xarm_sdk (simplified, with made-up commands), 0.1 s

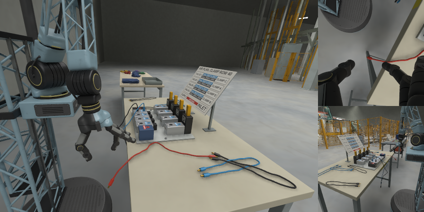R 314 -313 938, 14 3 -99, 95 29 14, 74, tips 0 -56 176, 30 121 161, 0 41 178, -30 121 160. Base. Camera 377 -852 1309, 27 91 -32, 96 -27 5
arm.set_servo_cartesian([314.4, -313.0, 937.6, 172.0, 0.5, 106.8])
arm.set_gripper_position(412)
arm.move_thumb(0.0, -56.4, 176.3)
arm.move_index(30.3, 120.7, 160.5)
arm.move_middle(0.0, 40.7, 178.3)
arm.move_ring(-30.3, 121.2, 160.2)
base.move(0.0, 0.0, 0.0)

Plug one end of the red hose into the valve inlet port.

arm.set_servo_cartesian([318.4, -312.0, 923.5, 173.7, 0.2, 126.4])
arm.set_gripper_position(310)
arm.move_thumb(0.0, -47.4, 176.3)
arm.move_index(30.3, 125.2, 156.3)
arm.move_middle(0.0, 29.8, 178.3)
arm.move_ring(-30.3, 125.2, 156.3)
base.move(0.1, 0.0, 0.0)
